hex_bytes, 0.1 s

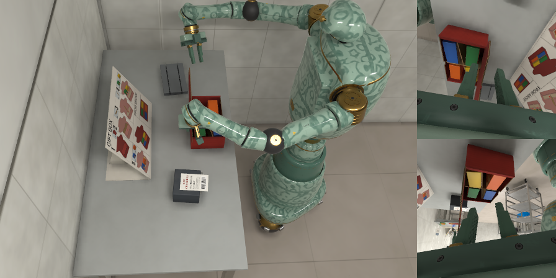R 18 1268 1298, 22 71 -67, 86 18 47, 30. L 6 1250 900, -1 94 34, -100 1 -6, 29. Base. Camera 2352, 5 83 56, 100 -5 0

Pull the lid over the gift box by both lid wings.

8267C67F484F7F08D5B9A800800800800800800BCD800800800
